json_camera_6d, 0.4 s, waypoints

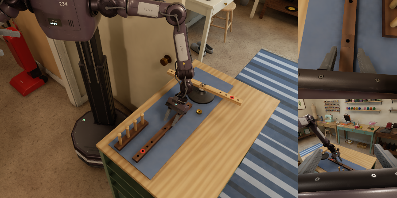R -499 -200 845, 99 12 -1, -9 70 -71, 110. L 111 120 1275, -39 87 30, -76 -49 43, 42. Base. Camera 1087, 0 -67 -74
{"right": {"position": [-0.499, -0.200, 0.845], "rotation": [0.077, -0.701, -0.709, -0.088, 0.703, -0.705], "gripper": 0.110}, "left": {"position": [0.111, 0.120, 1.275], "rotation": [-0.523, 0.055, -0.850, -0.757, -0.488, 0.435], "gripper": 0.042}, "base": [0.000, 0.000, 0.000]}

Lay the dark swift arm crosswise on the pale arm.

{"right": {"position": [-0.499, -0.200, 0.845], "rotation": [0.076, -0.702, -0.708, -0.088, 0.703, -0.706], "gripper": 0.110}, "left": {"position": [0.111, 0.139, 1.297], "rotation": [-0.523, 0.057, -0.851, -0.758, -0.487, 0.433], "gripper": 0.042}, "base": [0.000, 0.000, 0.000]}
